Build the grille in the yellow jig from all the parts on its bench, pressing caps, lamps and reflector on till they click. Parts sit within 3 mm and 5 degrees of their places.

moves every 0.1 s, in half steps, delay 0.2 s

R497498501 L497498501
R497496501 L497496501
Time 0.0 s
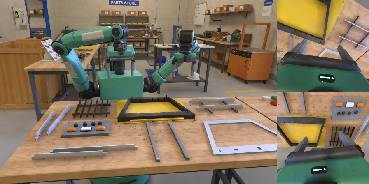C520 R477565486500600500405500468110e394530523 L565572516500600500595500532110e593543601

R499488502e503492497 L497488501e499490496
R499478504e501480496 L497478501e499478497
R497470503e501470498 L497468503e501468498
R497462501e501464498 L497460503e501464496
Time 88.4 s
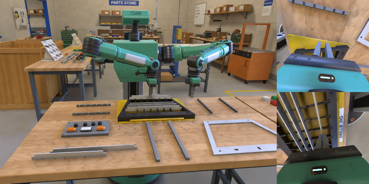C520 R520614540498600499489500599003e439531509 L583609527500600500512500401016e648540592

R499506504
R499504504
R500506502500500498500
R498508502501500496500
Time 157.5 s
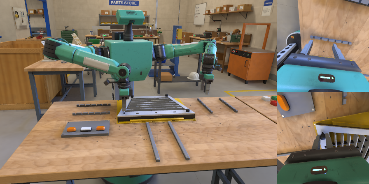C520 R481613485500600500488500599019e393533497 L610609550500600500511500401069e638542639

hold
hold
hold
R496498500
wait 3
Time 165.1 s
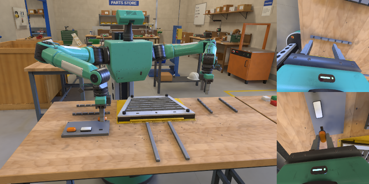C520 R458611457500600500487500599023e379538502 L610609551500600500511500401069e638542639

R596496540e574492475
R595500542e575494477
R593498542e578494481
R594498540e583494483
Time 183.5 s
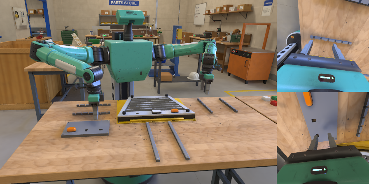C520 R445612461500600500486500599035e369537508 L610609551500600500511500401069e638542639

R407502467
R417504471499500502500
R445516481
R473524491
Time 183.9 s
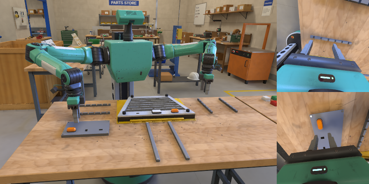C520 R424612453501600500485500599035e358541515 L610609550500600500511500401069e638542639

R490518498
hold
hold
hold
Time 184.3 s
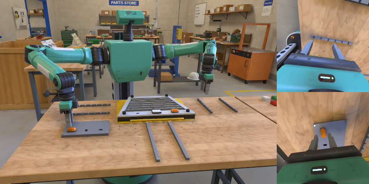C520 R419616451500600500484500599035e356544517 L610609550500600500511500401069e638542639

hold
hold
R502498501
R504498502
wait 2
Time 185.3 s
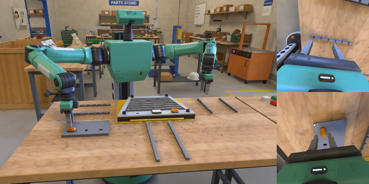C520 R419617451500600500485500599035e356543517 L610609550500600500511500401069e638542639

R501524503
R501524503
R499520502
R499510502
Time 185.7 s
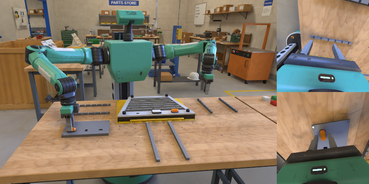C520 R419623451500600500486500599035e357544516 L610609550500600500511500401069e638542639

hold
hold
R499498502500502500475
hold
hold
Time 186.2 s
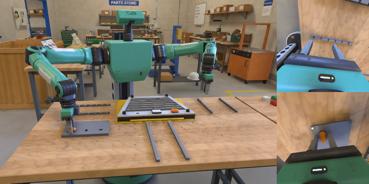C520 R419625451500600500486500599035e357545515 L610609550500600500511500401069e638542639

hold
hold
hold
R499474502
R503448503
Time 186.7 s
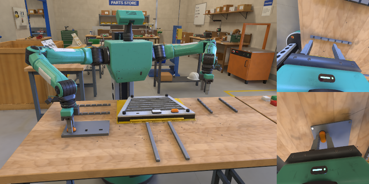C520 R419625451500600500487500599023e357545515 L610609550500600500511500401069e638542639

R513430510
R532426518e510472496
R559448529e524474484
R583476539e537476474
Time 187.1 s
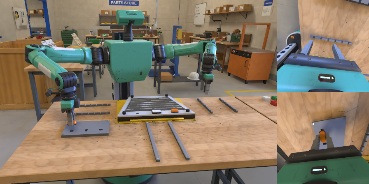C520 R421614452500600500487500599023e356543516 L610609550500600500511500401069e638542639

R594492544
R600496546
R597498548
R597498548e560482465
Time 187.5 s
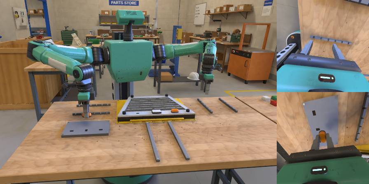C520 R440609460499600500487500599023e363538512 L610609550500600500511500401069e638542639

R597498548e567480465
R597498548e571486465
R599498548e577484467
R595498547
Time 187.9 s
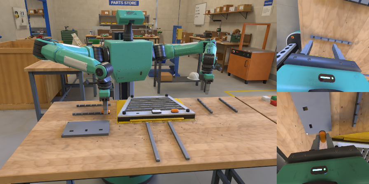C520 R462609470500600500487500599023e376534504 L610609550500600500511500401069e638542639

R597498548
R595498547
R592500545499502497500
R582504541e582492485
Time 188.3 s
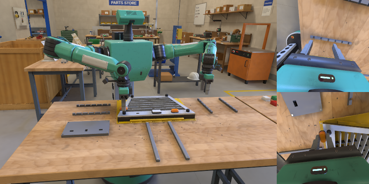C520 R483609480499600500487500599023e393531498 L610609551500600500511500401069e638542639

R553514529500500500500
R526524515
R507520505
hold
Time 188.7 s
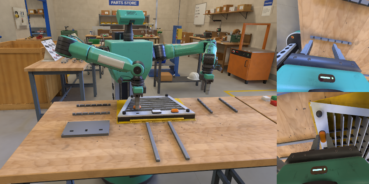C520 R499611487499600500488500599023e410529494 L611609551500600500511500401069e638542639

R497498501
hold
hold
hold
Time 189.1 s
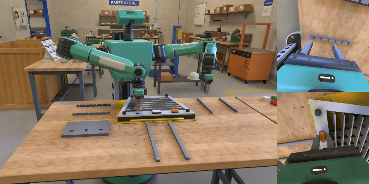C520 R500613488500600500488500599023e411531494 L610609551500600500511500401069e638542639

R496498500
R494498500
hold
hold
hold
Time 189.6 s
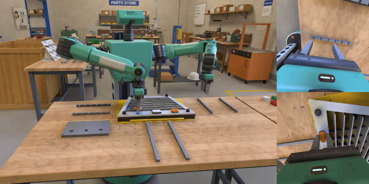C520 R499613488500600500488500599023e411531494 L611609551500600500511500401069e638542639

R497508501
R499518502
R499518502
R497514501
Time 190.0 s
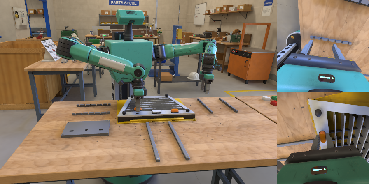C520 R499614488500600500488500599023e411531494 L611609551500600500511500401069e638542639

R497510501
R497508501
R497504501
hold
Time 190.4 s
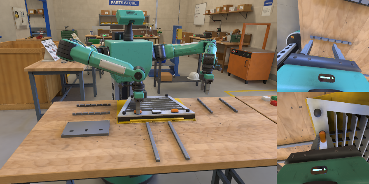C520 R499617488500600500488500599023e412533493 L611609551500600500511500401069e638542639

hold
R497512501
R497522501
R497524501
R497522501
R497514501
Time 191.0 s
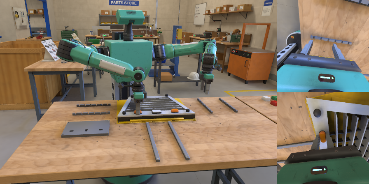C520 R499618488500600500488500599023e412534493 L610609551500600500511500401069e638542639

R497506501
R497500501
R497496501
hold
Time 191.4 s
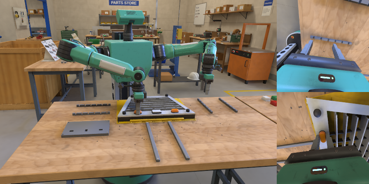C520 R499618488500600500488500599023e412534493 L610609551500600500511500401069e638542639

hold
R497496501500500500513
hold
hold
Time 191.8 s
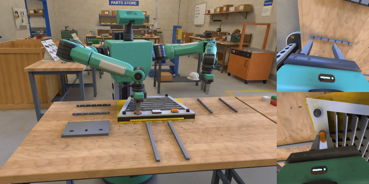C520 R499618488500600500488500599023e412534493 L611609551500600500511500401069e638542639

hold
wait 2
R497478501
R497454501
R496432498e493466510
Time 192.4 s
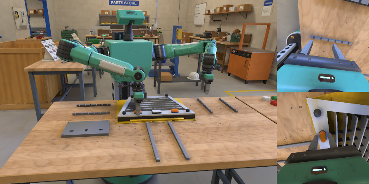C520 R499616487500600500488500599036e411533493 L611609550500600500511500401069e638542639

R491422492500500500534
R474432474
R456452455
R441476438
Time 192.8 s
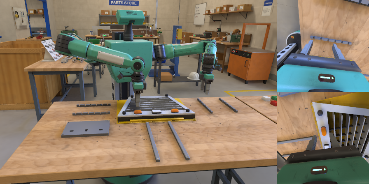C520 R498602486500600500488500599057e409527495 L611609551500600500511500401069e638542639

R436492430
R434498429e460510507
R433500426
R434498429
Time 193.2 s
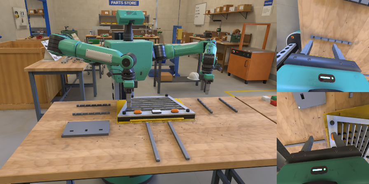C520 R486598472500600500488500599070e399527497 L610609550500600500511500401069e638542639

R437500432
R451500447
R465498464
R483496484
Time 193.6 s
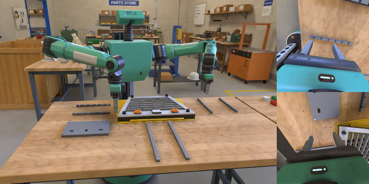C520 R472598457500600501488499599070e391530499 L610609551500600500511500401069e638542639

R494498498
hold
hold
hold
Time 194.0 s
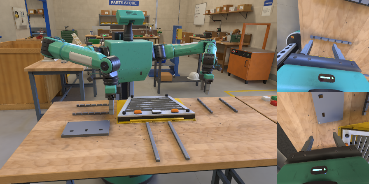C520 R469598453500600500488500599070e389531499 L610609551500600500511500401069e638542639

hold
R499498502
hold
R499498502
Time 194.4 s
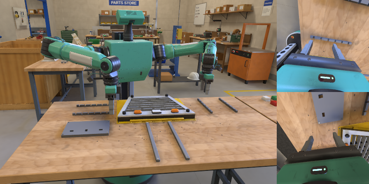C520 R469598453500600500488500599070e389531499 L610609550500600500511500401069e638542639

R499498502
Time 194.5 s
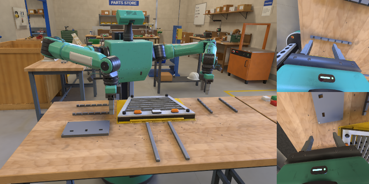C520 R469598453500600500488500599070e389531499 L610609550500600500511500401069e638542639

hold
hold
hold
hold
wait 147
done
